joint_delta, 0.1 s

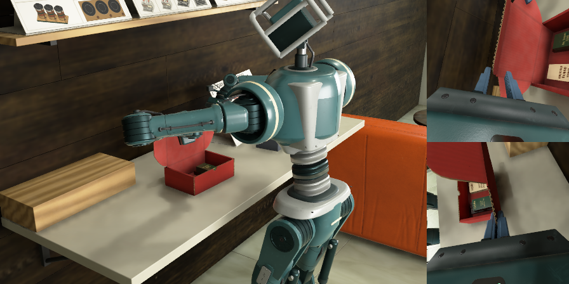R joints 73 43 -77 81 112 -67 -62, 531 -131 168, -1 64 -77, 100 2 1, 2. L joints 87 59 -110 136 -8 -50 14, 473 112 239, 85 -44 -30, -33 0 -94, 32. Torso joints 476. Base. Camera -819 1331 830, 63 -69 -34, -74 -67 -1

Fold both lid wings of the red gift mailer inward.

R500500500500500500500498 L622549471490764599404503 B500500500
